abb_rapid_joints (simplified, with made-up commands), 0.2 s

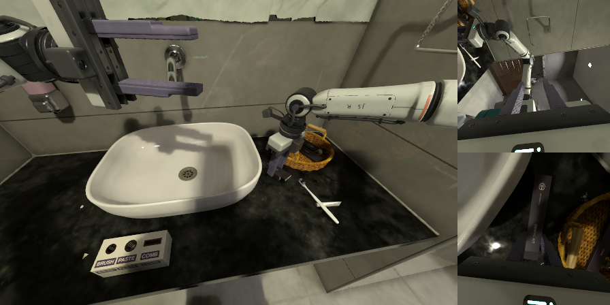R joints 108 36 -117 88 -76 71 12, 532 -202 778, 7 4 -100, 57 -82 0, 37. L joints 101 54 -83 101 0 59 17, 378 30 1147, -28 -96 -1, 0 -1 100, 50. Torso joints 207. Base. Head -4 40. Camera 155 -6 1185, 76 -5 -64, -7 -100 0
T_ROB_R: MoveAbsJ [108.5,36.5,-116.5,88.4,-75.5,71.3,12.2], v10, fine, tool0;
T_ROB_R: g_MoveTo 36.9;
T_ROB_L: MoveAbsJ [101.0,54.3,-82.8,101.1,0.1,58.9,17.5], v10, fine, tool0;
T_ROB_L: g_MoveTo 49.9;
Set_torso [206.5];
Set_base [0.0,0.0,0.0];
Set_head [-3.9,40.0];

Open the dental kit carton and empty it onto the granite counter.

T_ROB_R: MoveAbsJ [108.1,36.3,-116.4,87.9,-75.3,71.3,11.9], v20, fine, tool0;
T_ROB_R: g_MoveTo 46.9;
Set_base [0.0,0.1,0.0];
Set_head [-3.8,40.0];
